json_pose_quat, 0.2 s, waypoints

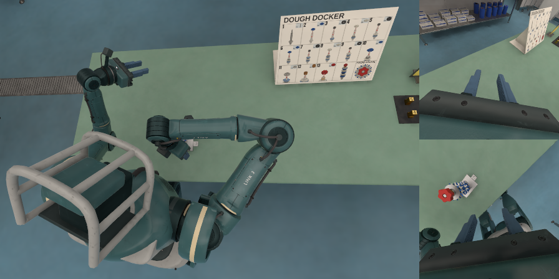R 253 -49 272, 0 -1 -100, -32 -95 1, 56. L 535 202 273, 71 -44 -55, -54 -84 -1, 36. Base. Camera 101 -316 1074, 26 21 -94, 29 -95 -13
{"right": {"position": [0.253, -0.049, 0.272], "rotation": [0.003, 0.987, -0.163, -0.001], "gripper": 0.056}, "left": {"position": [0.535, 0.202, 0.273], "rotation": [0.127, 0.845, -0.250, 0.456], "gripper": 0.036}, "base": [0.000, 0.000, 0.000]}

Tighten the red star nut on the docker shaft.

{"done": true}
